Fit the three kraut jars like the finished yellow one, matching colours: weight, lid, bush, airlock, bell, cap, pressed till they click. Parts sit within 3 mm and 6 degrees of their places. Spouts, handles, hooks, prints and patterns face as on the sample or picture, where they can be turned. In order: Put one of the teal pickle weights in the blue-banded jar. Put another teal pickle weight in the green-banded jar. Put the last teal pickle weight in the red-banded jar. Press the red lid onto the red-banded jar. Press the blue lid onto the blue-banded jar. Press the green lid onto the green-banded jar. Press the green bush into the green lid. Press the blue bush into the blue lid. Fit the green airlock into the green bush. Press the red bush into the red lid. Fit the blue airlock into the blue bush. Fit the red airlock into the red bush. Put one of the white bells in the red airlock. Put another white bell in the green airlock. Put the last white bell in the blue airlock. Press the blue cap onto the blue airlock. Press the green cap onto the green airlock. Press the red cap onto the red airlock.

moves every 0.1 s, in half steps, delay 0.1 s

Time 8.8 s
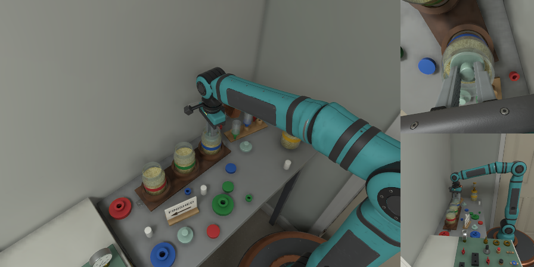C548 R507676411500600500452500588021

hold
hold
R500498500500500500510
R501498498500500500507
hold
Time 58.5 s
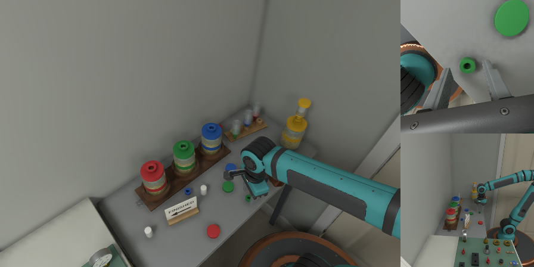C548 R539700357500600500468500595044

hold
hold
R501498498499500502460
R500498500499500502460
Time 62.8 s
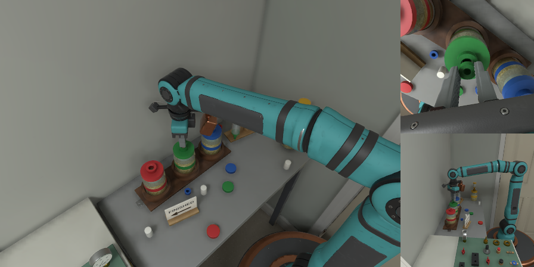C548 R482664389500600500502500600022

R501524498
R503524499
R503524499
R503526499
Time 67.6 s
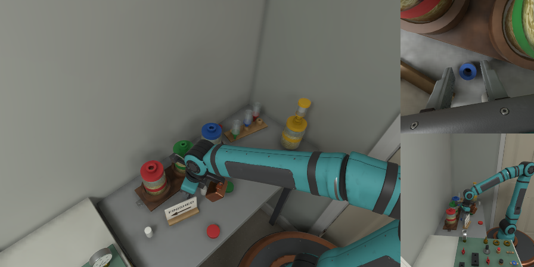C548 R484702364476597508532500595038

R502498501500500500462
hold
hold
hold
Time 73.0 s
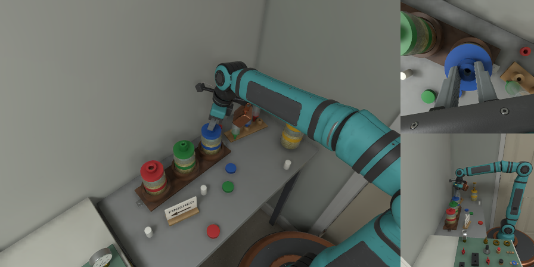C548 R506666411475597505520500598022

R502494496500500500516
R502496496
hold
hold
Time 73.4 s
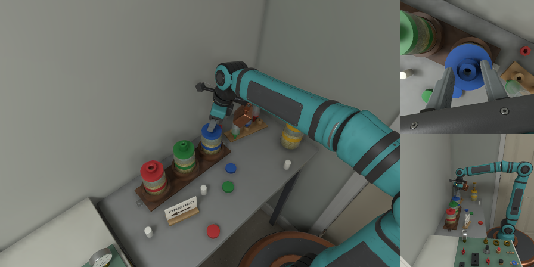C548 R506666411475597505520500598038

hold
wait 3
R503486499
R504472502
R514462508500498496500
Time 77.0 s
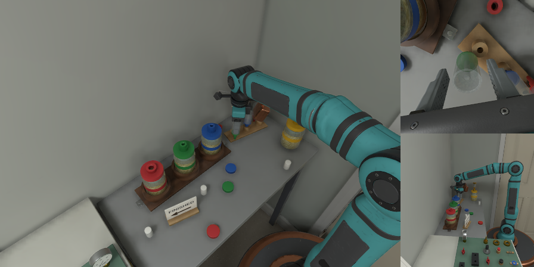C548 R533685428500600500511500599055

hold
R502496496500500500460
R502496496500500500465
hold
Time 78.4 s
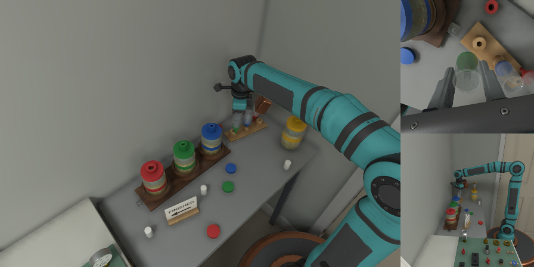C548 R532670427500600500511500599035

R461392444
R449404427500496500500
R440418417500496500500
R432430411
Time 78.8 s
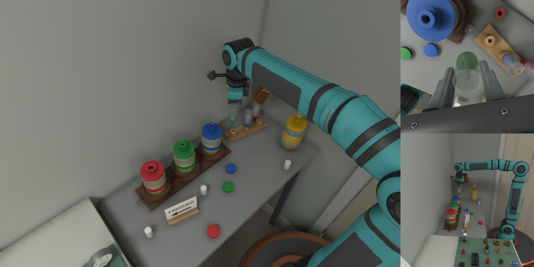C548 R524653416500600500509500600035

R423440412499494502500
R413450416
R404458421499494502500
R393468431
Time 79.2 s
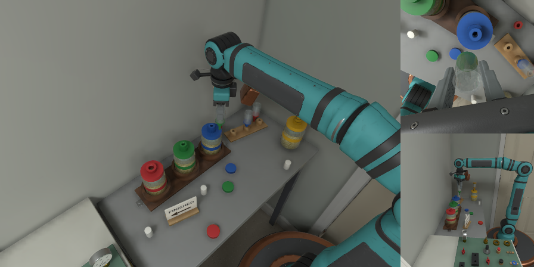C548 R509643401500600501506499600035

R385478439497494501500
R383490449
R389496455499494502500
R414504467
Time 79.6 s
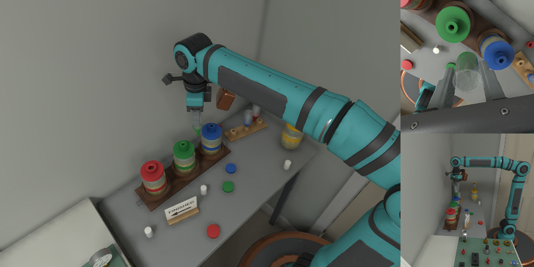C548 R489641391500600500503500600035

R442508477
R471508487
hold
hold
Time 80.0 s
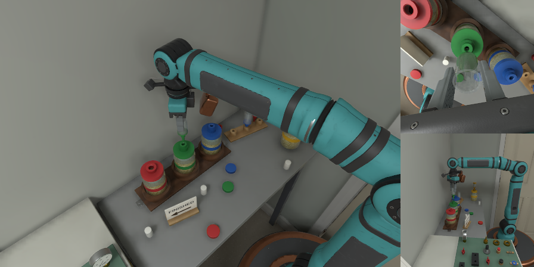C548 R481642388500600500502500600035

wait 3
R502498501
hold
hold
R503498499
hold
hold
R501510498
R500524500
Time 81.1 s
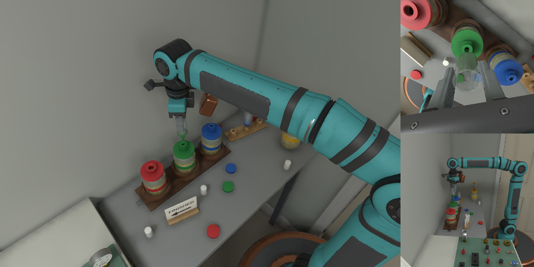C548 R482642389500600500502500600035

R500532500
R503532499
R501528498
R503528499
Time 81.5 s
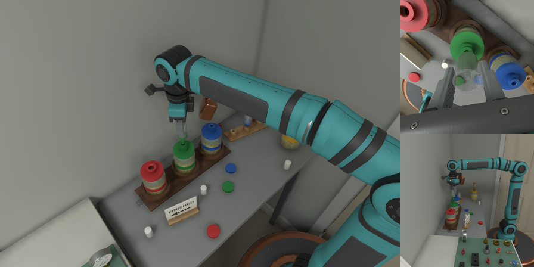C548 R481648389500600500502500600035

R501528498
R503528499
R501524498
R501526498
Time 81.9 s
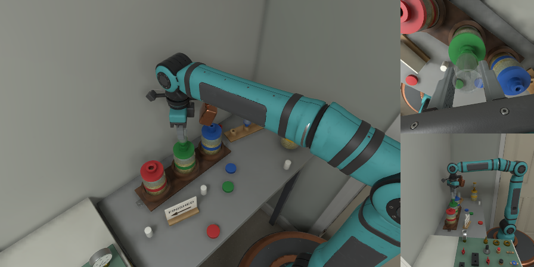C548 R481652389499600500502500600035

R500528500
hold
hold
R500510500
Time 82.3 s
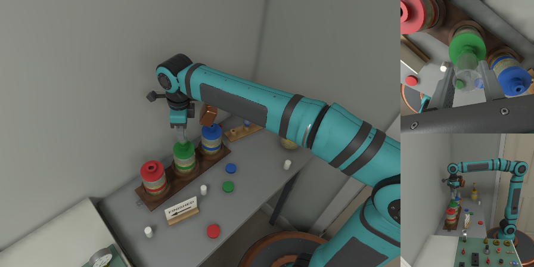C548 R481652389499600500502500600035

R500496500
R502494501
R503492499
hold
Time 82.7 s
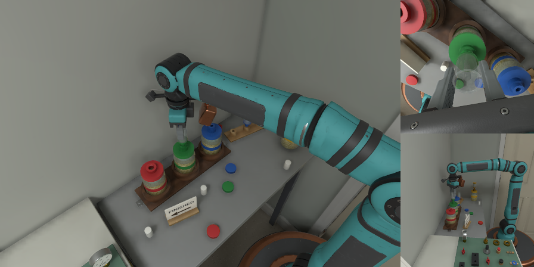C548 R481652389500600500502500600035

hold
R503494499500500500500
R503494499500500500518
R501496498
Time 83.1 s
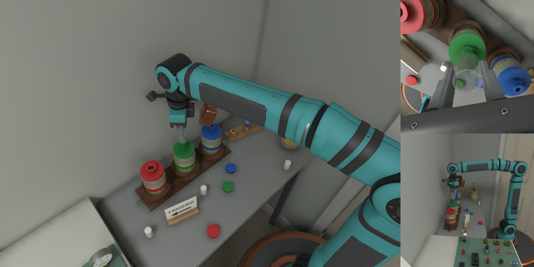C548 R481652389500600500502500600035

R501498498
hold
hold
hold
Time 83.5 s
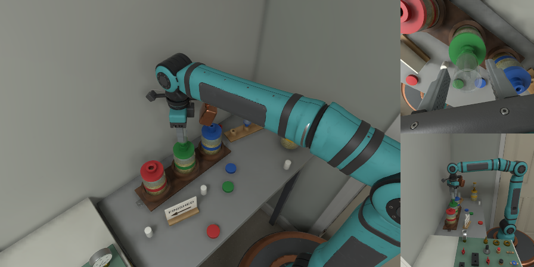C548 R481652389500600500502500600053

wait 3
R503484499
R503468499
R503452499500502500500
R502446501501506503500
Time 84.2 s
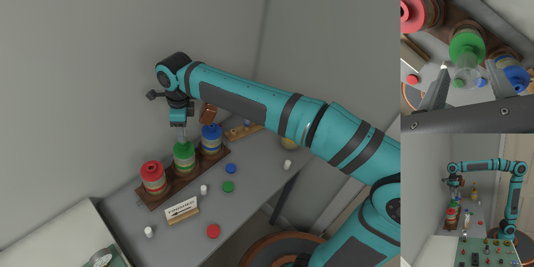C548 R481650389500600500502500600053

R511454505501514507500
R524464515502524514500
R547486527503532519500
R564506539504538521500
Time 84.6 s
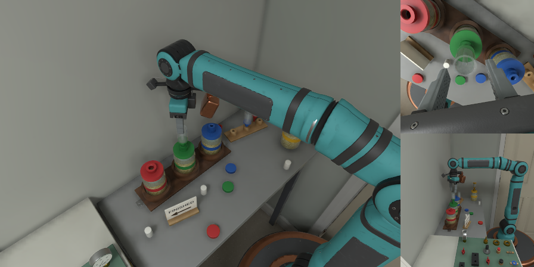C548 R484642390495600501512500599053

R574524550504540521500
R575536557506538520500
R570540565507536518500
R564544572510536517490
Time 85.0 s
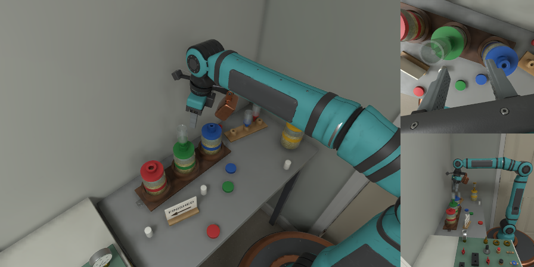C548 R496646399483598506535500594053

R557542580510536517500
R551542583511534516500
R544542589511534516500
R540544594511534514500
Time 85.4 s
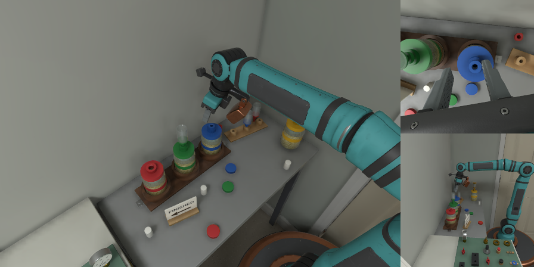C548 R506654414474595516554501584043

R536546597513532515500
R532548595514532513500
R529560589513530510500
R527570584511528509500
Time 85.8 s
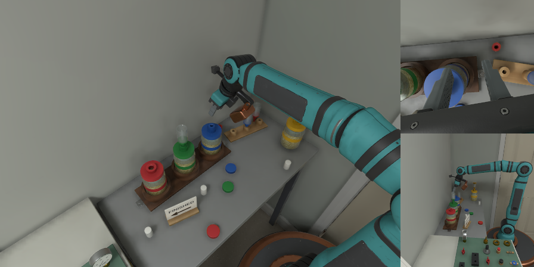C548 R512663430471592528569501572043

R522586573511524509500
R518598563510520507500
R513608545509516504500
R509606530505510502500
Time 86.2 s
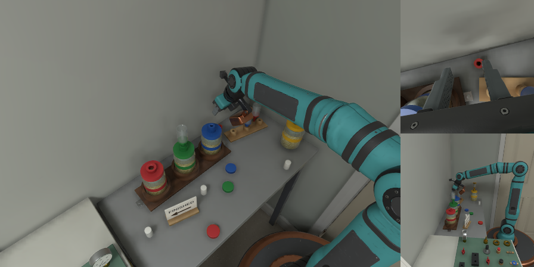C548 R516678444471588537579501561043

R505588513
R503560503502502501500
R500530500
hold
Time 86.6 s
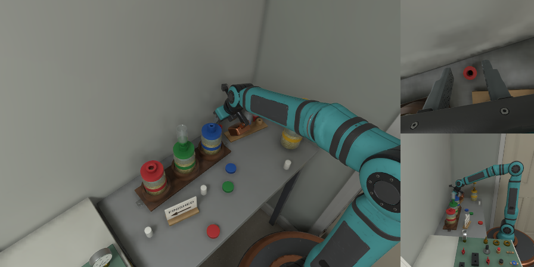C548 R517693447471587540581500558043

hold
R501498498
hold
R501500498
R501512498
R500526496
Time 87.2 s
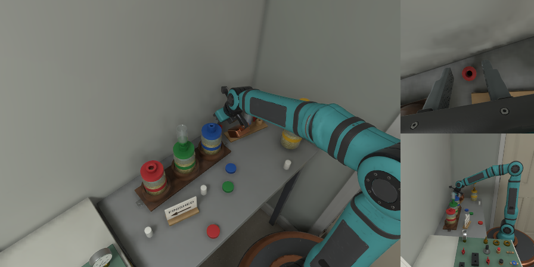C548 R517694447471587540581500558043

R500536496
R502534496
R501522498
hold
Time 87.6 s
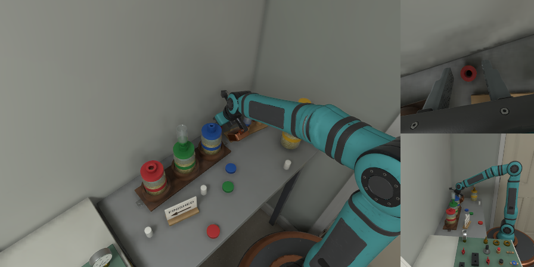C548 R517700446471587540581500558043

hold
hold
R501498498500500500460
R501498498500500500460
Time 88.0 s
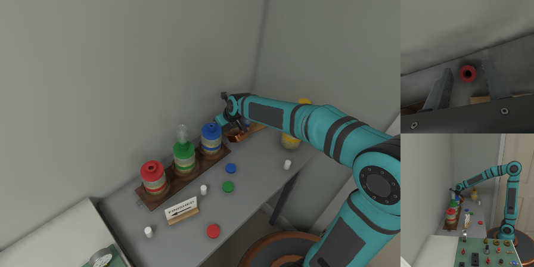C548 R516701446471587540581500558041

R501498498500500500460
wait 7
R499496497
hold
hold
hold
R501482498
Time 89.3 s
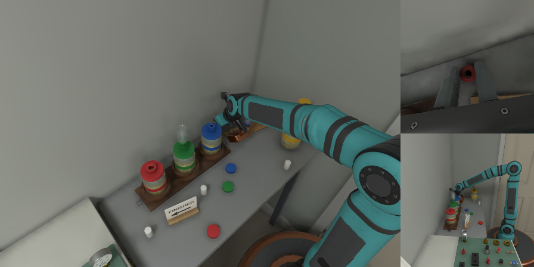C548 R516701446471587540581500558023

R502462496
R500426496
R500396491500498500500
R495376481500494500500
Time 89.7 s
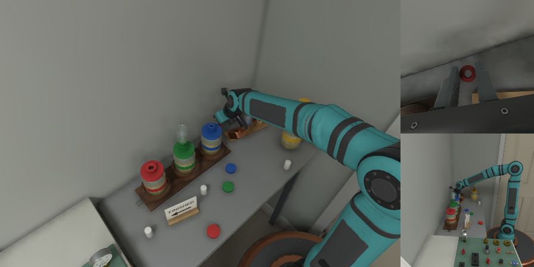C548 R516691446471587540581500559023

R494368469500492500500
R487376451500488500500
R484384432500484500500
R480402412500482500500
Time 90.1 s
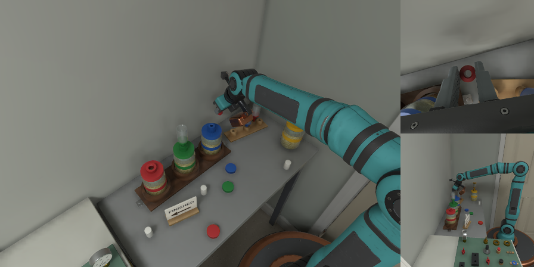C548 R515669439469587538577500564023

R477418398502480501500
R473438388500478500500
R472454381499476502500
R471464376499474502500
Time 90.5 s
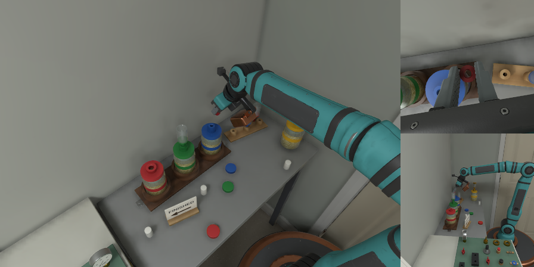C548 R510657420464587534568499573023

R470470373499474502500
R468474374500474500500
R461478376498476499500
R453480379498476499500
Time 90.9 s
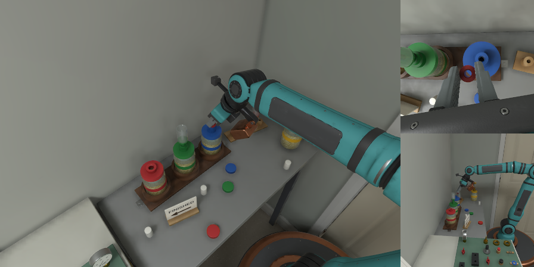C548 R504652398460587528557499582023

R442482383497474501500
R427486392499474502500
R414490403499476502500
R397496422500478500500
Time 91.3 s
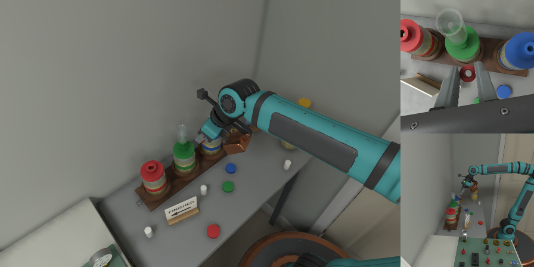C548 R493650379456587522544499590023

R383502438498480499500
R374508453499482502500
R371514465499484502500
R377524472499486502500
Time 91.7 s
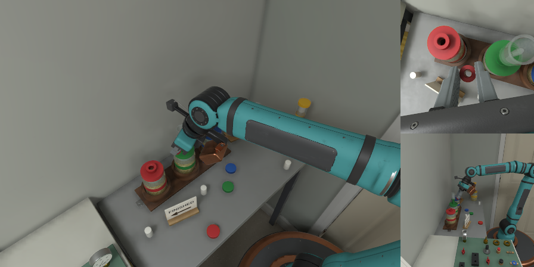C548 R472651369454587517534499594023

R388532477499488502500
R418538483499492502500
R450534489
R480522496499498502500
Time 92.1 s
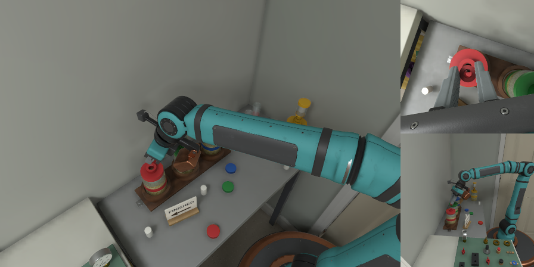C548 R456657366453587514529500596023

R494510499
hold
hold
hold
